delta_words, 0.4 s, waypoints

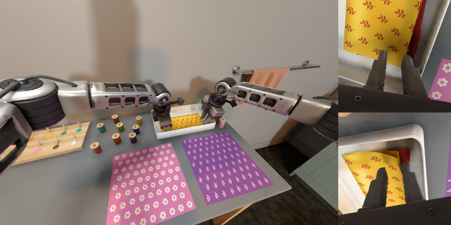R 182 382 450, -17 96 20, 24 24 -94, 22. L -19 381 399, 6 96 26, 24 24 -94, 22. Base. Camera 426, 0 60 80, 100 0 0

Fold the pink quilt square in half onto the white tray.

R left 6 up 41 near 15 tipnear 3 tipright 1 open 9 L left 8 up 40 near 15 tipnear 3 tipright 1 open 9 B500500500
